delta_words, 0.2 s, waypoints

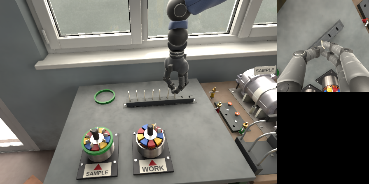R 159 496 625, 6 100 0, 74 -4 -67, 0, tips 0 -7 175, 15 8 178, -15 3 176. Base. Camera 593, -2 63 77, 100 4 0

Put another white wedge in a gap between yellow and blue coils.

R left 1 up 22 near 1 open 1t500518490i500481491m500487493 B500500500
